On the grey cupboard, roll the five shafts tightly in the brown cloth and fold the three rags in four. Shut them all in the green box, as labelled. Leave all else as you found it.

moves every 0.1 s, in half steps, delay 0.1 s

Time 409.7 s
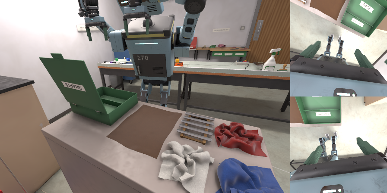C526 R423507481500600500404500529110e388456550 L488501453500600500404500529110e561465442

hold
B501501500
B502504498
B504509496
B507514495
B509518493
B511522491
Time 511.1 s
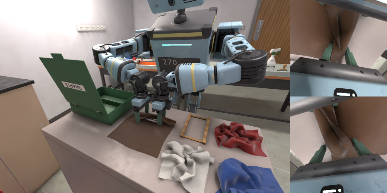C526 R491602397500600500452500412082e436524445 L516602385500600500547500588039e587529363

R501500503500500500496
R501500503
R501500503500500500496
R502500501
R502500501500500500496
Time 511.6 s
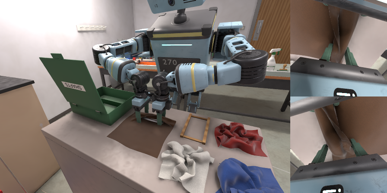C526 R491602397500600500452500412074e436524445 L516602385500600500547500588039e587529363

hold
R502500501500500500496
hold
R500500500500500500496
hold
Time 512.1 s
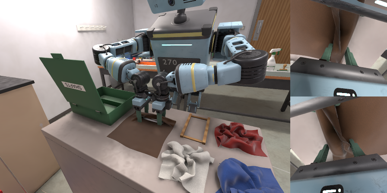C526 R492602397500600500452500412062e436524445 L516602385500600500547500588039e587529363

hold
hold
R500500500500500500496
hold
R501500503500500500497
hold
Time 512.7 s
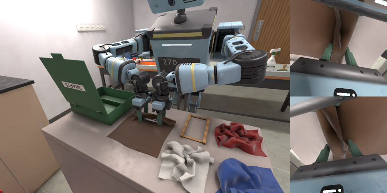C526 R492602397500600500452500412058e436524445 L516602385500600500547500588039e587529363

R500500500
hold
R500500500500500500496
hold
hold
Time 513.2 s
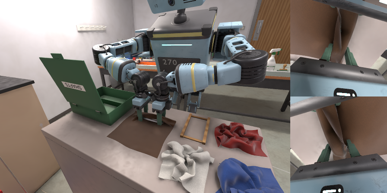C526 R492602398500600500452500412051e436524445 L516602385500600500547500588039e587529363

hold
R500500500500500500496
R502500501
hold
hold
R500500500502500501496
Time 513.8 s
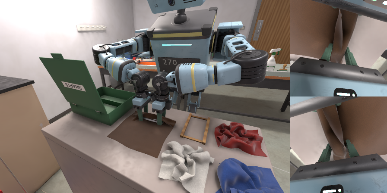C526 R492602398500600500452500412047e436524445 L516602385500600500547500588039e587529363

hold
R500500500
R502500501498500499496
hold
R500500500500500500500
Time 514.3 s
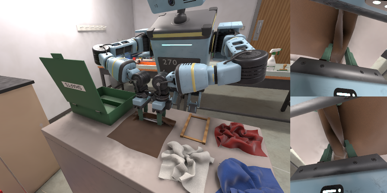C526 R492602398500600500452500412040e436524445 L516602385500600500547500588039e587529363

R498500499500500500496
hold
R500500500500500500500
L501502503501500498497
hold
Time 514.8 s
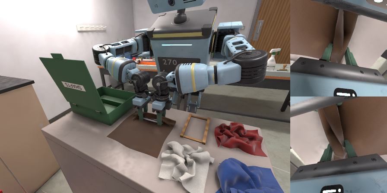C526 R492602398500600500453500412039e436524445 L516602385500600500547500588038e587529363

hold
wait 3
L500502500502502501506
hold
hold
R500500500500500500496
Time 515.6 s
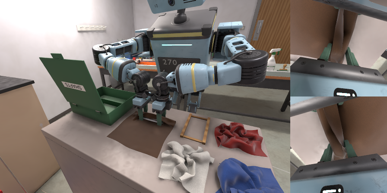C526 R492602398500600500453500412039e436524445 L516602385500600500548500588044e587530363

L499498502500500500508
hold
L500500500
hold
L501494498
L500484500
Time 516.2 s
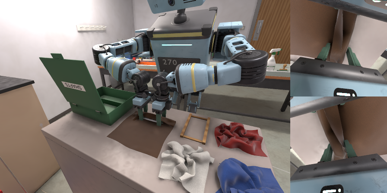C526 R492602398500600500453500412038e436524445 L516602386500600500548500588052e587529363

L502476501
L502474501
L501474498
L501474498
L511478505500500500509
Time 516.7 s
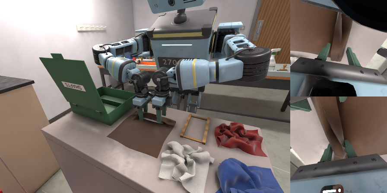C526 R492602398500600500453500412038e436524445 L516596386500600500548500588052e588527362

L528486513
L537494516500500500512
L541496517
L539498520501500498505
L540504523
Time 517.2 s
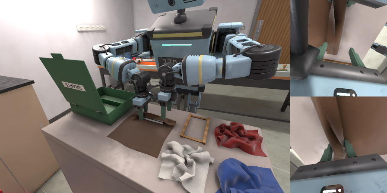C526 R492602398500600500453500412038e436524445 L524592389499600500548500588074e595525360

L541510526500500500505
L538510526e521500497
L529506521
hold
hold
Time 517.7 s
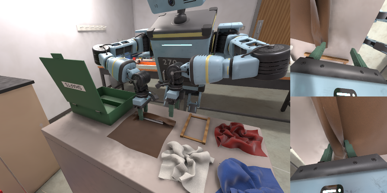C526 R492602398500600500453500412038e436524445 L533594396499600500548500588080e600525359

L500500500
hold
L504506500
L510516499
L511522498
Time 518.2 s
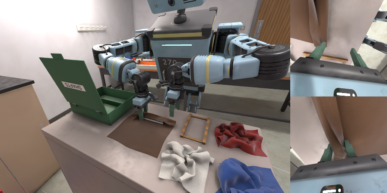C526 R492602398500600500453500412038e436524445 L534595396500600500548500588080e601526359

L506520499
L500518500
L500518500
L499514497
L495506492
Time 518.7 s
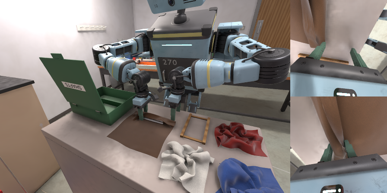C526 R492602398500600500453500412038e436524445 L535600395500600500548500588080e602529360

L493500489
L493498489
L493500489
L493500489
L495498490
